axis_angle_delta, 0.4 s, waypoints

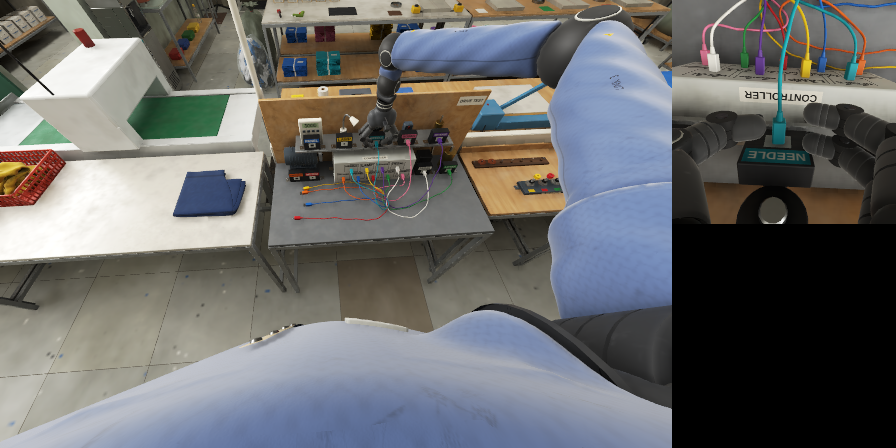R 927 -240 216, 6 -1 -100, 0 100 -1, 33, tips 0 -28 159, 15 26 160, -15 29 161. Base. Camera 129 -12 880, 52 -3 -86, -6 -100 0

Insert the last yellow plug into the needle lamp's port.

position: -5.4 6.8 0.7; rotation: -0.05 -0.53 0.84 1.3; gripper: 3.3; thumb: 0.0 0.0 0.0; index: 0.0 0.1 0.0; middle: 0.0 -0.1 -0.1
base: 0.0 0.0 0.0
